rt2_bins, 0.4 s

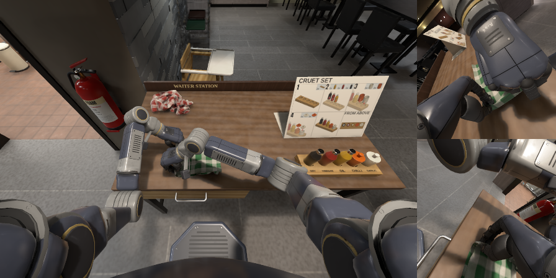R 376 149 842, 0 -1 -100, 7 100 -1, 0, tips 14 37 124, 22 50 125, 6 51 126, -10 43 56, -22 42 51. L 483 149 842, 0 0 -100, -7 100 0, 0, tips 12 -37 124, 24 -48 125, 8 -52 124, -11 -43 56, -22 -41 51. Base. Head 0 54. Camera 107 1 1451, 58 0 -81, 0 -100 0

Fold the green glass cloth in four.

0 128 140 119 128 128 128 255 128 128 128 128 128 128 128 128 128 128 128 128 128 128 128 128 141 119 128 128 128 255 128 128 128 128 128 128 128 128 128 128 128 128 128 128 128 128 128 128 128 128
